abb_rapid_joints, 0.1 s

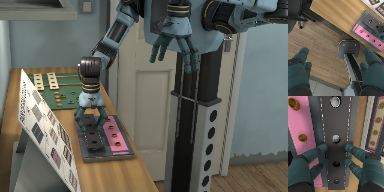R joints 36 2 -44 78 26 -102 75, 477 -27 913, 0 0 -100, 85 -53 0, 36, tips 19 -26 130, 19 26 131, -19 27 130, -19 -26 131. L joints 126 65 -110 109 109 -98 133, 431 290 1209, 0 0 -100, 0 -100 0, 112, tips 19 66 131, 19 -66 131, -19 -66 131, -19 66 131. Torso joints 816. Base. Camera 1281 969 1494, -69 -64 -34, -69 72 5
T_ROB_R: MoveAbsJ [35.8,2.2,-44.2,77.7,26.0,-102.4,75.5], vmax, fine, tool0;
T_ROB_R: g_MoveTo 35.9;
T_ROB_R: Set_thumb [18.6,-25.7,130.3];
T_ROB_R: Set_index [18.6,26.4,130.6];
T_ROB_R: Set_middle [-18.6,26.5,130.5];
T_ROB_R: Set_ring [-18.6,-25.5,130.5];
T_ROB_L: MoveAbsJ [126.5,64.7,-109.8,108.8,108.6,-97.9,132.7], vmax, fine, tool0;
T_ROB_L: g_MoveTo 111.7;
T_ROB_L: Set_thumb [18.6,66.1,131.0];
T_ROB_L: Set_index [18.6,-66.1,131.0];
T_ROB_L: Set_middle [-18.6,-66.1,131.0];
T_ROB_L: Set_ring [-18.6,66.1,131.0];
Set_torso [815.8];
Set_base [0.0,0.0,0.0];

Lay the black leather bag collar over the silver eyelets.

T_ROB_R: MoveAbsJ [35.4,2.2,-44.4,77.2,25.7,-101.5,75.3], vmax, fine, tool0;
T_ROB_R: g_MoveTo 21.4;
T_ROB_R: Set_thumb [18.6,-10.8,125.5];
T_ROB_R: Set_index [18.6,2.3,122.5];
T_ROB_R: Set_middle [-18.6,3.5,122.5];
T_ROB_R: Set_ring [-18.6,-2.6,122.5];
Set_base [0.1,0.0,0.0];
